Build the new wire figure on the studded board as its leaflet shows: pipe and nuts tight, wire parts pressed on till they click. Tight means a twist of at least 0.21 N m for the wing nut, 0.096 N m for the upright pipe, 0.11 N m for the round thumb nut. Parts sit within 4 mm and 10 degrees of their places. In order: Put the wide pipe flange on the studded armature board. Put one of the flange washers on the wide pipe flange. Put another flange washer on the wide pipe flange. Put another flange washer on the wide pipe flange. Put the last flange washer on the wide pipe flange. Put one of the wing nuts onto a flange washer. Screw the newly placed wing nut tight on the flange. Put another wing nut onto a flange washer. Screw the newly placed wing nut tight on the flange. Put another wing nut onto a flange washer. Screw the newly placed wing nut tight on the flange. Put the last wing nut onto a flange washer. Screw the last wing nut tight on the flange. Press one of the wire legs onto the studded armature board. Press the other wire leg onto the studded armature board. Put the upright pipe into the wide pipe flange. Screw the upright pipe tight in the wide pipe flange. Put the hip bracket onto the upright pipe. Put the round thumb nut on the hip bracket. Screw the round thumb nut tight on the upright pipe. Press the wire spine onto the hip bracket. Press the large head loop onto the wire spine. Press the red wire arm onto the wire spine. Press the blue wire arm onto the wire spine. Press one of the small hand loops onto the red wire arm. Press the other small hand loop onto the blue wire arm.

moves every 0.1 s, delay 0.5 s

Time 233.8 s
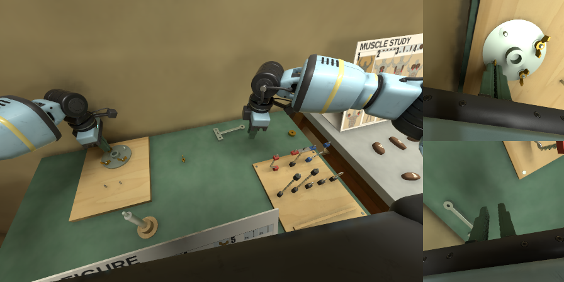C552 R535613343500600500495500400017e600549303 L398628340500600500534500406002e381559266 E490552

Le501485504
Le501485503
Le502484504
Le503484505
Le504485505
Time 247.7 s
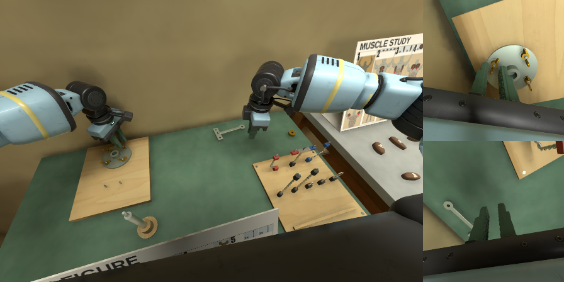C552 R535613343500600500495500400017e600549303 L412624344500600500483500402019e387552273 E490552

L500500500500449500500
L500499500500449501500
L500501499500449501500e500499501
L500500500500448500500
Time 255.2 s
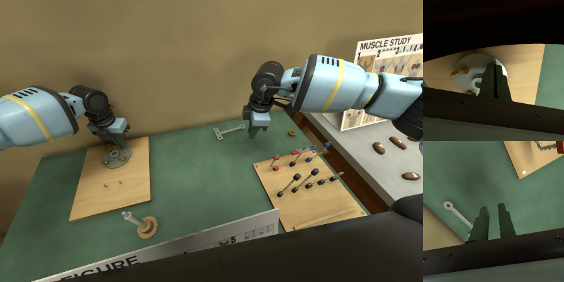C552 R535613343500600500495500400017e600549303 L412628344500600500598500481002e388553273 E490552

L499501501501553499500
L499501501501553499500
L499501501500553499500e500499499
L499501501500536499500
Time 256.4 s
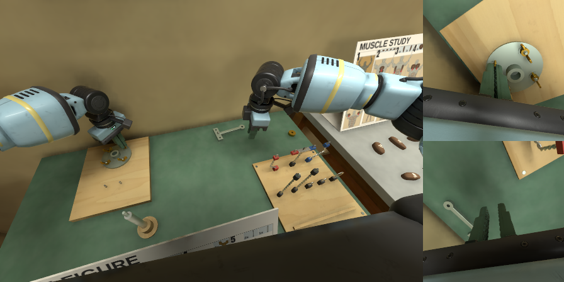C552 R535613343500600500495500400017e600549303 L412628344500600500455500411002e388553273 E490552

L500500500500500500517
hold
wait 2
L500500500500499500506
L500496501500486500500
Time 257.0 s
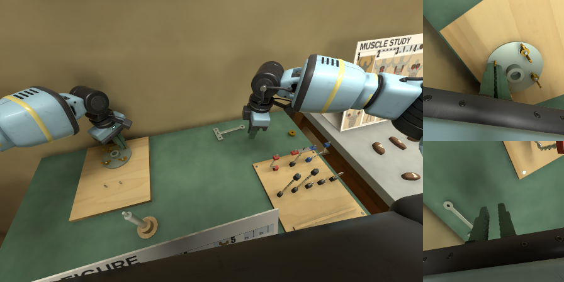C552 R535613343500600500495500400017e600549303 L412628343500600500454500411002e388553273 E490552

L499491501500465500500
L499490501500452500500
L500495500500449501500e500495501
L500499500500449501500e501496502
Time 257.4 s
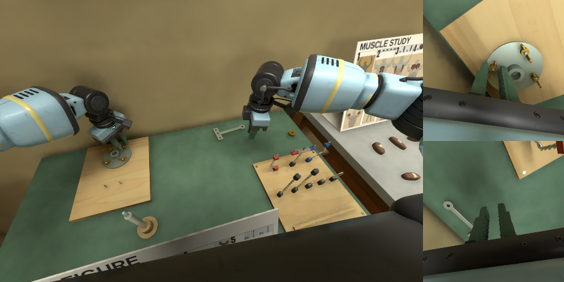C552 R535613343500600500495500400017e600549303 L412628343500600500454500411019e388553273 E490552

L500500501500449500500
L500500500500448500500
L500500499500448501500e500498501
L500500500500449501500
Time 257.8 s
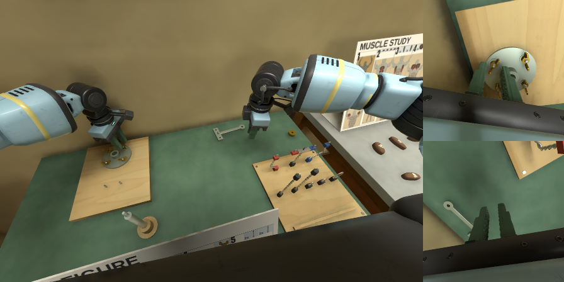C552 R535613343500600500495500400017e600549303 L412625344500600500507500400025e387552273 E490552

L500500501500450500500
L500500500500449500500e500499500
L499500500500449500500
L500500500500449500500
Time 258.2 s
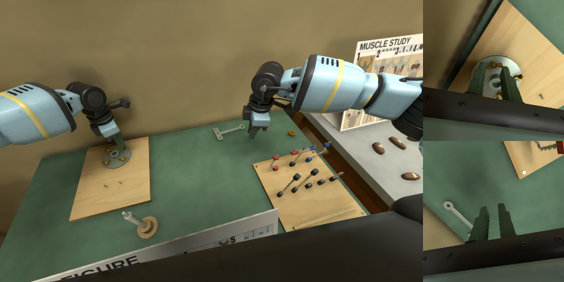C552 R535613343500600500495500400017e600549303 L412625344500600500569500428025e387552273 E490552

L500501499499449500500e501499501
L500501500500458501500
L500502501500473501500
L501505500500486500500
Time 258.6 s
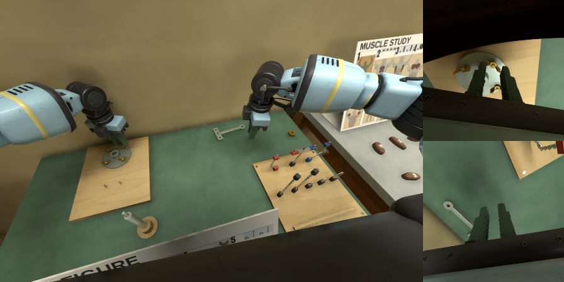C552 R535613343500600500495500400017e600549303 L412625344500600500600500497025e387551273 E490552

L501507500500495500475
L500507500
hold
hold
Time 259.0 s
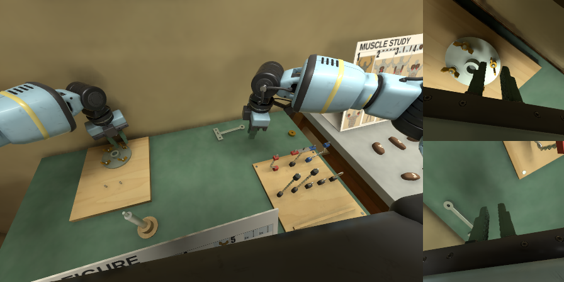C552 R535613343500600500495500400017e600549303 L411625344500600500577500564025e387551273 E490552

L501500500
L501500500500514499500
L501501500500536499500
L501501500500550499500e500499500
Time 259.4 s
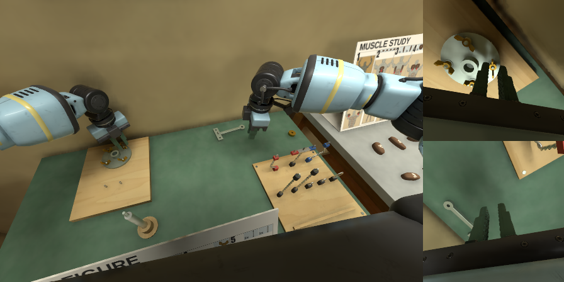C552 R535614343500600500495500400017e600549303 L412628344500600500568500574010e388553273 E490552

L501501500500554499500
L501501500500554499500
L501501500500554499500e500500500
L500501500500554500500
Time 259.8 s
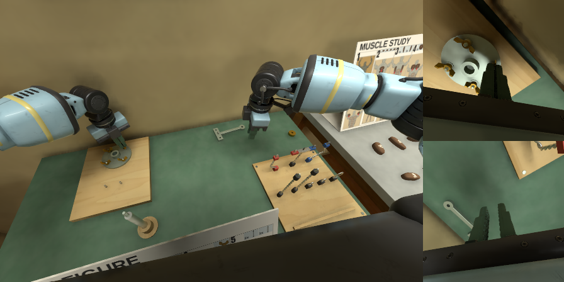C552 R535614343500600500495500400017e600549303 L411628344500600500574500568002e388553273 E490552

L500501500500553500500
L500501500500553499500e500500500
L500501500500553499500
L500501500500554499500
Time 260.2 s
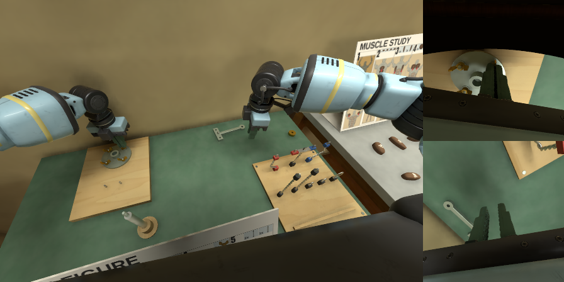C552 R535613343500600500495500400017e600549303 L412628344500600500599500485002e388553273 E490552

L499501501500554499500e500500499
L499501501501553499500
L499501501501553499500
L499501501500539499500
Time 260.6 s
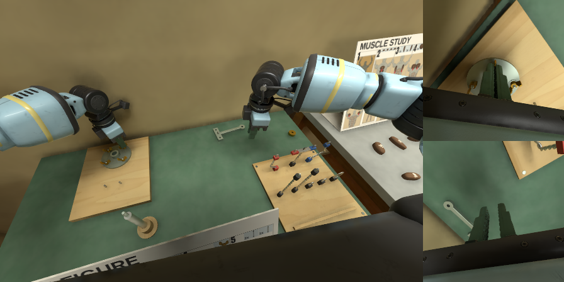C552 R535613343500600500495500400017e600549303 L412628344500600500565500424002e388553273 E490552

L499501501500518499500e500498500
hold
hold
L500500500500500500500
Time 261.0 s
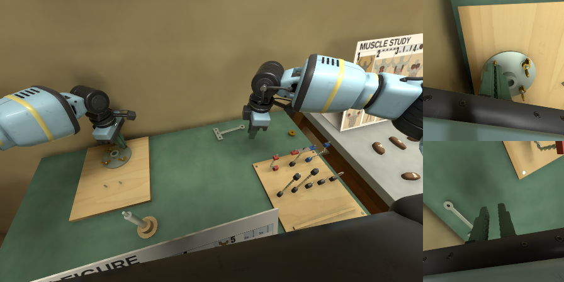C552 R535613343500600500495500400017e600549303 L412628344500600499489499401002e388553273 E490552

hold
hold
hold
hold
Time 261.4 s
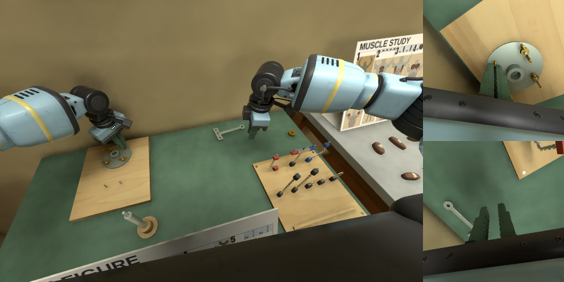C552 R535613343500600500495500400017e600549303 L412628344500600500454500411002e388553273 E490552

L500500500500500500517
hold
hold
hold
L500498501500489500506
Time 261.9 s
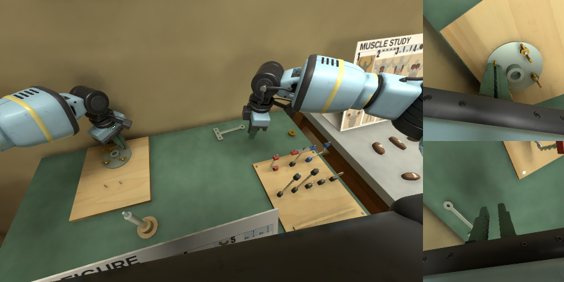C552 R535613343500600500495500400017e600549303 L412628343500600500454500411002e388553273 E490552

L499492501500469500500
L499490501500454500500
L500495501500449500500e499495499
L500499500500449501500e500496500
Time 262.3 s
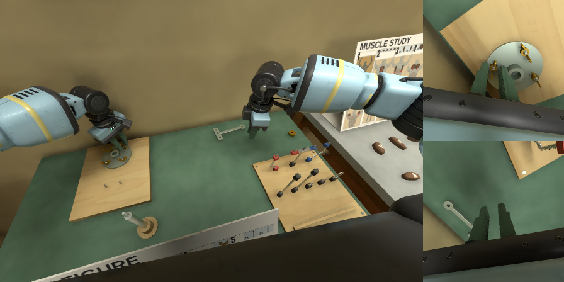C552 R535613343500600500495500400017e600549303 L412628343500600500454500411019e388553273 E490552

L500500500500449501500
L500500500500449500500
L500500500500449500500e500498500
L500500500500449501500
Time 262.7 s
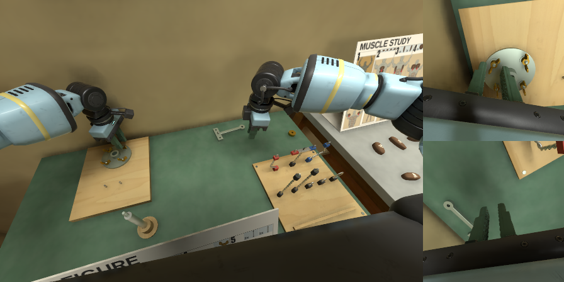C552 R535613343500600500495500400017e600549303 L412625344500600500503500400025e387553273 E490552

L500500500500449501500
L500500500500449500500e500499500
L500500500500449500500
L500500500500449500500
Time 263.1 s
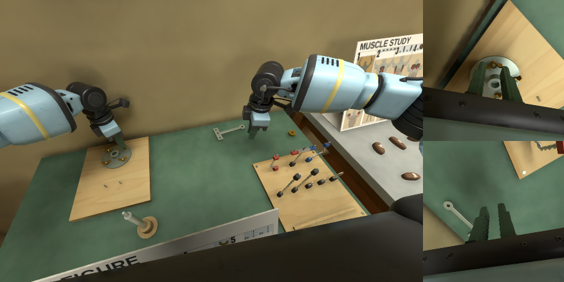C552 R535613343500600500495500400017e600549303 L412625344500600500573500431025e387552273 E490552

L500500500500449500500e500499501
L500500500500455500500
L500502500500469500500
L500505500500483500500
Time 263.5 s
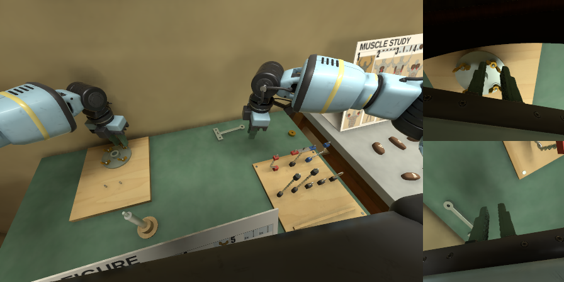C552 R535613343500600500495500400017e600549303 L412625344500600500600500503025e387552273 E490552

L500507500
L500507500500499500475
hold
hold
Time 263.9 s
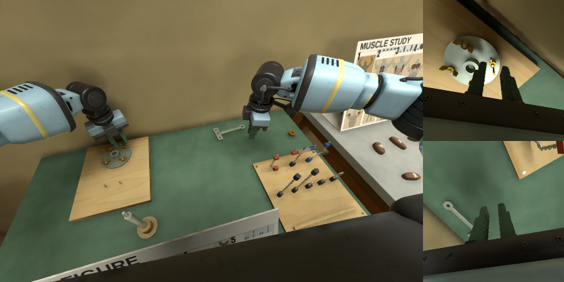C552 R535613343500600500495500400017e600549303 L412625344500600500575500567025e387551273 E490552

hold
L501500500
hold
L501500500500510500500
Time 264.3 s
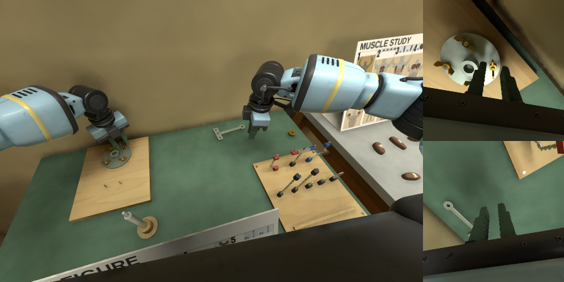C552 R535613343500600500495500400017e600549303 L412628344500600500568500574018e388553273 E490552

L501500500500532500500e501498501
L501501500500548499500
L501501500500553499500
L501501500500554499500e500500500
L500501500500554500500
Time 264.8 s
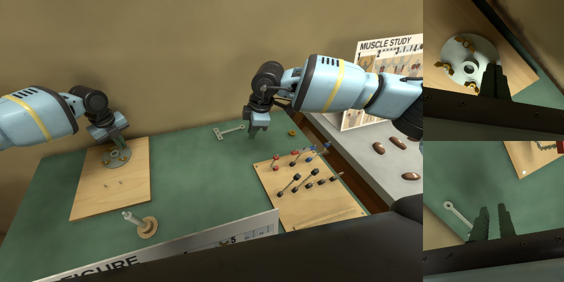C552 R535613343500600500495500400017e600549303 L411628344500600500568500574002e388553273 E490552

L500501500500553500500
L500501500500553499500e501500501
L500501500500553499500
L500501500500553500500
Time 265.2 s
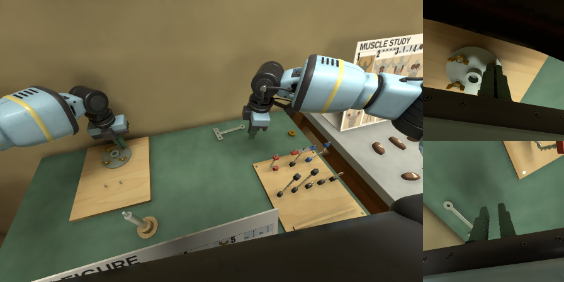C552 R535613343500600500495500400017e600549303 L412628344500600500598500520002e388553273 E490552

L499501500500553500500
L499501500500553499500e499499499
L499501501500553499500
L499501501501554499500
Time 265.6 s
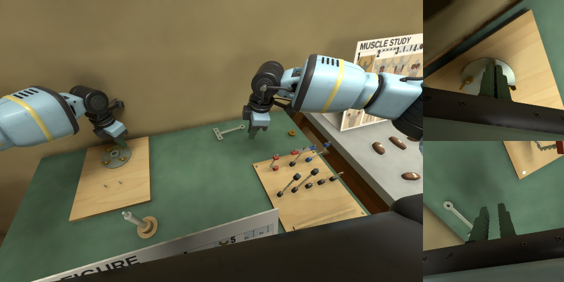C552 R535613343500600500495500400017e600549303 L412628344500600500581500442002e388553273 E490552

L499501501501544499500e499499499
L499501501500522499500
hold
hold
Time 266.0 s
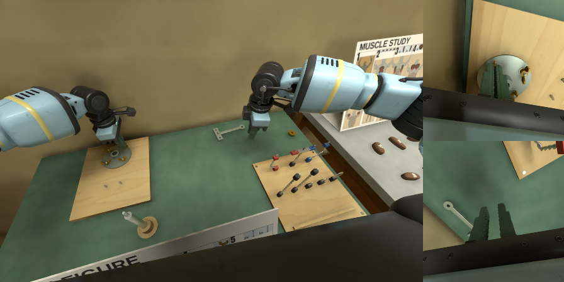C552 R535613343500600500496500400017e600549303 L412628344500600499514499401002e388553273 E490552

hold
L500500500500500500500
hold
hold
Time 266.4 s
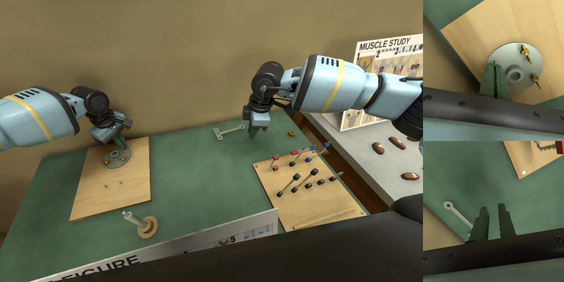C552 R535613344500600500495500400017e600549303 L412628344500600500455500411002e388553274 E490552

hold
L500500501500500500517
hold
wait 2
L500499500500493500506
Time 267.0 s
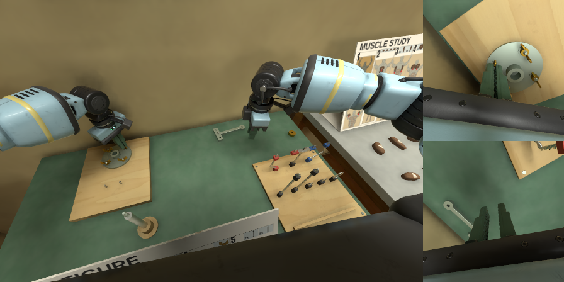C552 R535614343500600500495500400017e600549303 L412628343500600499454499411002e388553273 E490552

L499494500500473500500
L499490501500456500500
L499493501500450501500e499495499
L500498500500450501500e500495500
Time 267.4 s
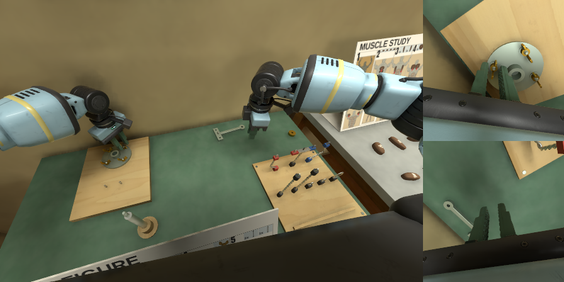C552 R535614343500600500495500400017e600549303 L412628344500600499454500411019e388553273 E490552

L500500500500449501500
L500500500500448500500
L500500500500449500500e500499501
L500500500500449501500
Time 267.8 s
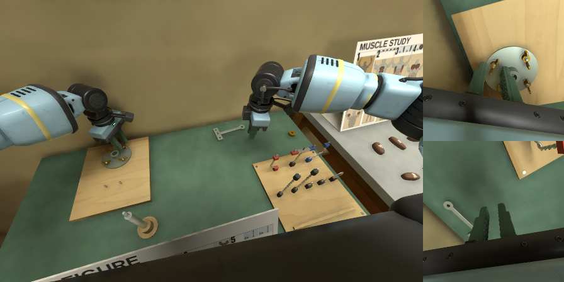C552 R535613343500600500496500400017e600549303 L412626344501600500490500400025e387553273 E490552

L501500500500449501500
L500500500500448500500e500499500
L499500500500449500500
L500500500500449500500
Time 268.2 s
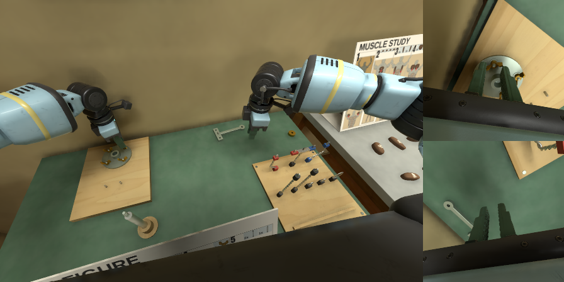C552 R535614343500600500495500400017e600549303 L412625344500600500563500422025e387552273 E490552

L500500499500449500500e499499500
L500500500500453501500
L500501500500467501500
L500504500500481500500
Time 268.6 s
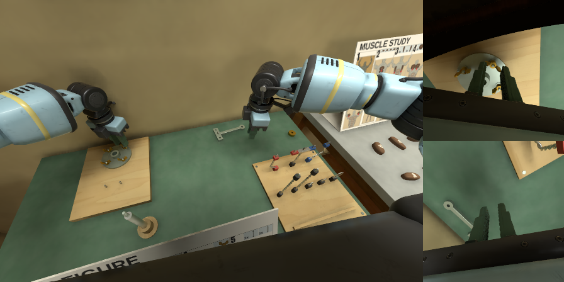C552 R535614343500600500495500400017e600549303 L412625344500600500599500489025e387552273 E490552

L500507500
L500507500500498500475
L500504500
hold
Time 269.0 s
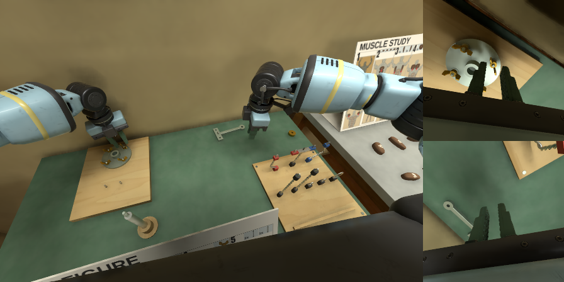C552 R535614343500600500495500400017e600549303 L412625344500600500580500561025e387551273 E490552

hold
L501500500
hold
L501500500500507500500
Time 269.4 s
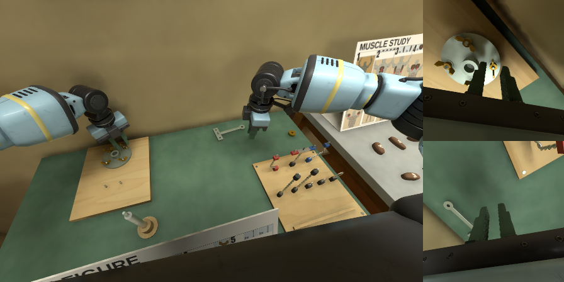C552 R535614343500600500495500400017e600549303 L412628344500600500568500573020e388553273 E490552

L501501500500527499500e501498502
L501501500500545499500
L501501500500552499500
L501501500500554499500
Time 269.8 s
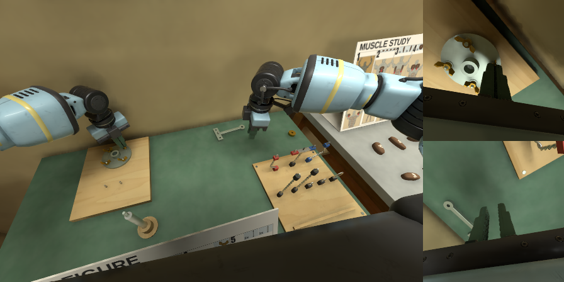C552 R535614343500600500495500400017e600549303 L411628344500600500568500573002e388553273 E490552

L500501500500554499500e501500501
L500501500500553500500
L500501500500553500500
L500501500500553500500e500500500
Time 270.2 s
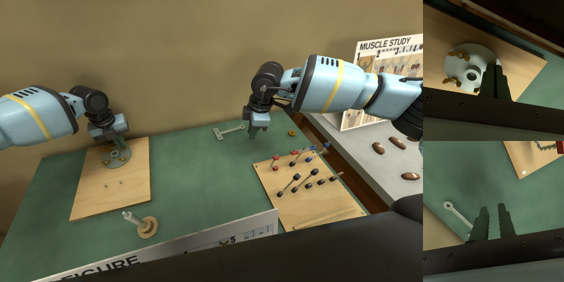C552 R535613343500600500495500400017e600549303 L411628344500600500594500534002e388552273 E490552

L500501500500553500500
L499501500500554499500
L499501500500554499500e500500501
L499501501500554499500
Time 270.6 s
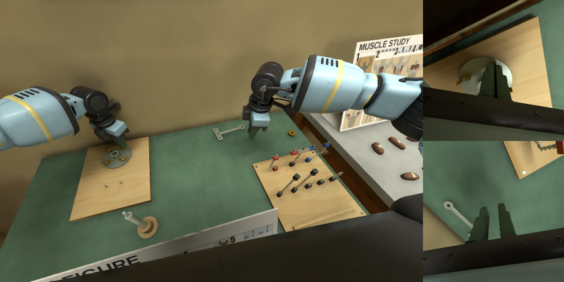C552 R535614344500600500495500400017e600549303 L412628344500600500589500454002e388553273 E490552

L499501501501553499500
L499501501501546499500
L499501501500526500500
L499501501500508500500
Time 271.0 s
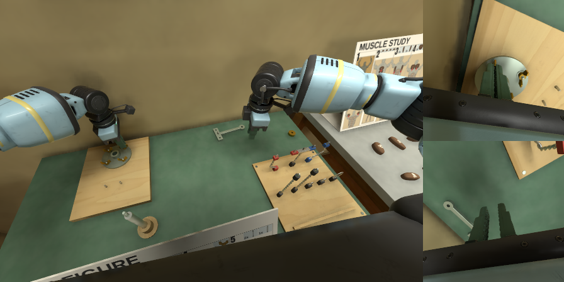C552 R535614343500600500496500400017e600549303 L412628344500600500528499404002e388554273 E490552

hold
hold
L500500500500500500500
hold
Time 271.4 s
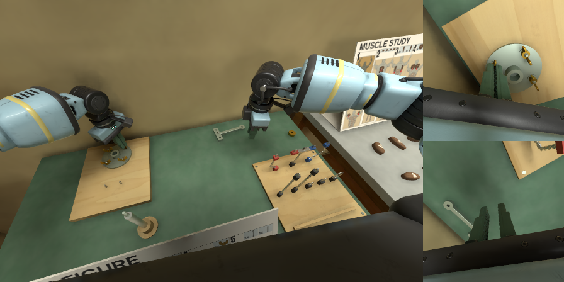C552 R535613343500600500495500400017e600549303 L412628344500600500457500410002e388554273 E490552

hold
hold
L500500500500500500517
hold
hold
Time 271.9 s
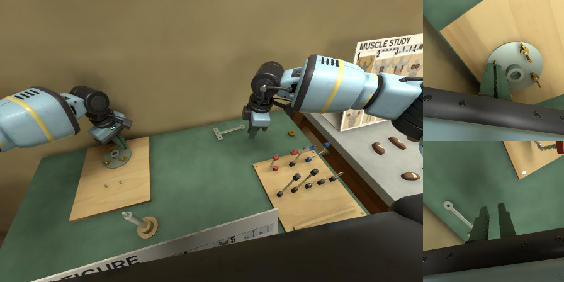C552 R535613343500600500495500400017e600549303 L412628343500600499454499411002e388554273 E490552

hold
L500499501500496500506
L500495501500477500500
L499491501500458500500
L499493500500451501500e498495498
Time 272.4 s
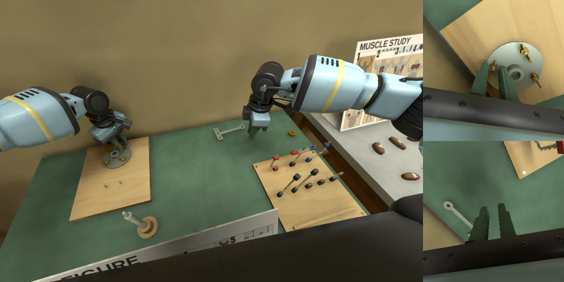C552 R535613343500600500495500400017e600549303 L412628343500600499454499411019e388554273 E490552

L500498500500450501500e500496500
L500500500500448500500
L500501500500448500500
L500501500500449501500e500499500
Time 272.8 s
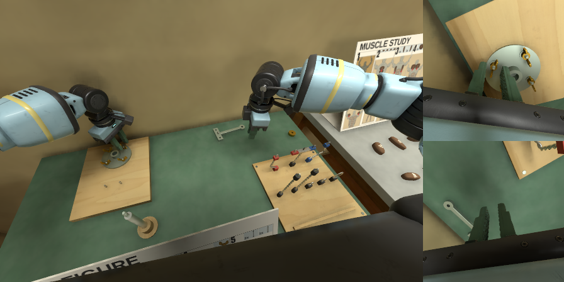C552 R535613343500600500495500400017e600549303 L412626344500600500477500403025e388554273 E490552

L500500500500449501500
L500499500500449500500
L500500500500449500500e500499500
L500500500499449500500
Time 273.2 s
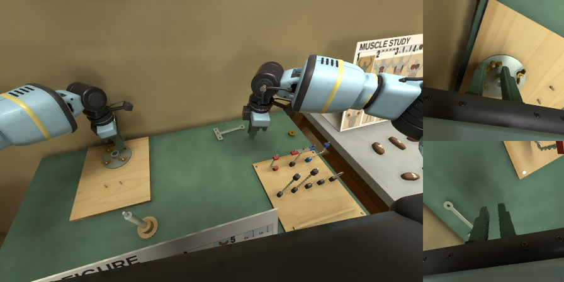C552 R535614343500600500495500400017e600549303 L412625344500600500560500420025e387553273 E490552

L500500500500449500500
L500501500500449501500e500499500
L500500500500452501500
L500501500500464500500
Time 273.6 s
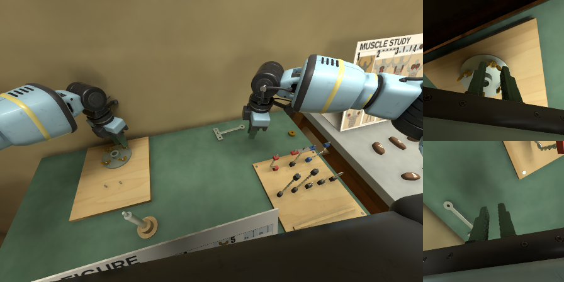C552 R535613343500600500496500400017e600549303 L412625344500600500597500476025e387553273 E490552

L500503500500478500500
L499506500500490500500
L500507500500497500475
hold
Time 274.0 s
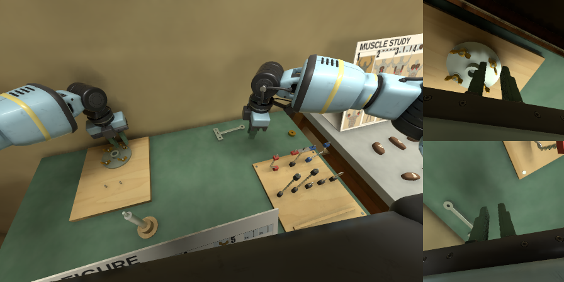C552 R535614343500600500495500400017e600549303 L412625344500600500586500551025e387553273 E490552

L500501500
hold
L501500500500503500500
L501501500500519500500
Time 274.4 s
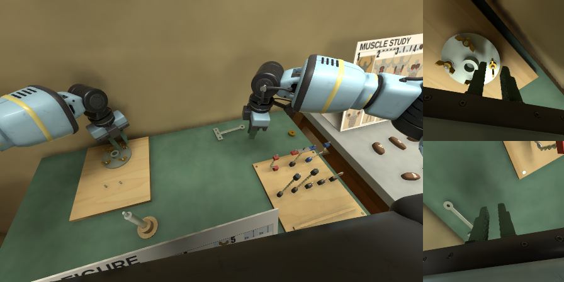C552 R535613343500600500495500400017e600549303 L411627344500600500568500573025e387554273 E490552

L501501500500536499500e501498501
L501502500500543499500
L501502500500544500500
L501502500500544500500
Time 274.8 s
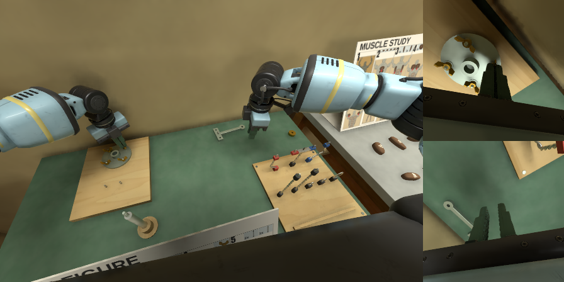C552 R535613343500600500495500400017e600549303 L411628344500600500568500573002e388554273 E490552

L500502500500543499500e500499501
L500502500500536499500
L500502500500529500500
L500502500500527500500
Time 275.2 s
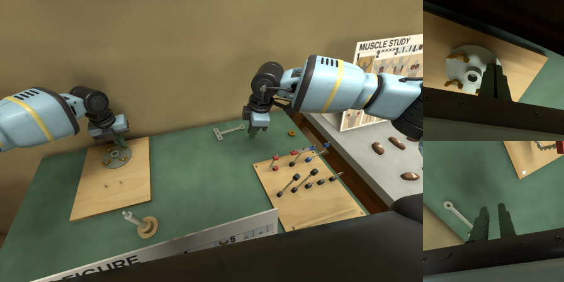C552 R535614344500600500495500400017e600549303 L411628344500600500596500529002e388554273 E490552

L500502500500526500500
L500502500500525500500
L500502500500526500500
L500502500500526499500e500498500
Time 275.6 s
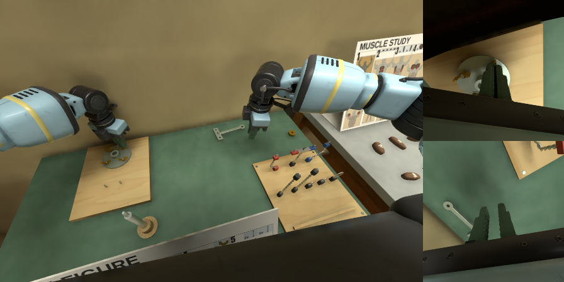C552 R535613343500600500495500400017e600549303 L412628344500600500596500471002e388554273 E490552

L500502500500526499500
L499502500500525500500
L499502500500525500500
L499502500500519500500
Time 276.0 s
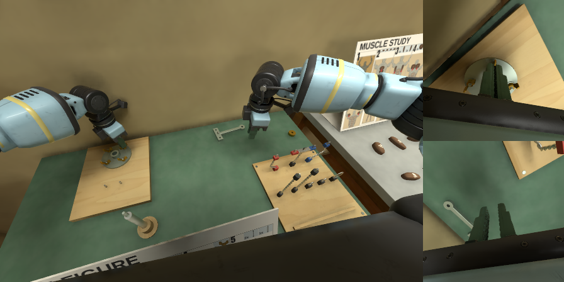C552 R535613343500600500495500400017e600549303 L412628344500600500577500436002e388554273 E490552

L499502500500512500500
L499502500500510500500
L499502501500510500500
L500500500500498500500
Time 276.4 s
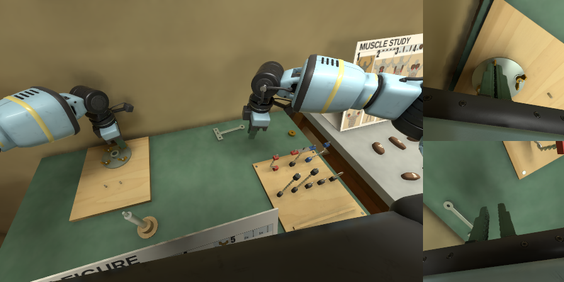C552 R535613343500600500495500400017e600549303 L412628344500600500543500410002e388554273 E490552

hold
hold
hold
hold
